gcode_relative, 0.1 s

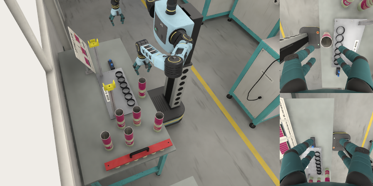R 313 -418 1082, -1 0 -100, -100 0 1, 64, tips 19 -40 131, 19 40 131, -19 40 131, -19 -40 131. L 304 148 1055, -1 0 -100, 100 0 -1, 59, tips 19 38 131, 19 -38 131, -19 -38 131, -19 38 131. Base. Camera 653 1019 2079, -21 -55 -81, -94 35 0

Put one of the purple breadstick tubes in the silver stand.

T1 G91 G1 X0.2 Y-0.1 Z-0.7 A0.0 B0.0 C0.0 S57.6
T1 M100 (thumb) 0.0 3.7 -0.3
T1 M100 (index) 0.0 -5.6 -0.7
T1 M100 (middle) 0.0 -5.6 -0.7
T1 M100 (ring) 0.0 5.3 -0.6
T2 G91 G1 X-0.7 Y0.0 Z-17.3 A0.0 B0.0 C0.0 S44.4
T2 M100 (index) 0.0 1.9 0.0
T2 M100 (middle) 0.0 1.9 0.0
T2 M100 (ring) 0.0 -1.9 0.0
